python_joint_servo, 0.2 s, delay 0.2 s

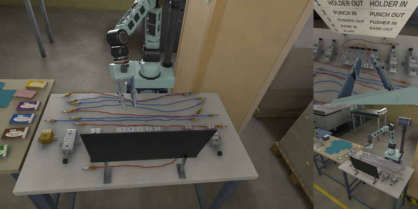R joints 1 7 -29 102 29 56 -65, 521 -146 1174, 43 16 -89, 38 -92 3, 36. Torso joints 372. Base. Camera 1202 -153 1809, -72 14 -68, 11 99 9
arm.servo_j([0.017, 0.122, -0.498, 1.787, 0.503, 0.975, -1.131])
arm.gripper.move(0.036)
torso.move(0.372)
base.move(0.000, 0.000, 0.000)

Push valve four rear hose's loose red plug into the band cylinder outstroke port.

arm.servo_j([0.103, 0.264, -0.490, 1.629, 0.504, 1.066, -1.419])
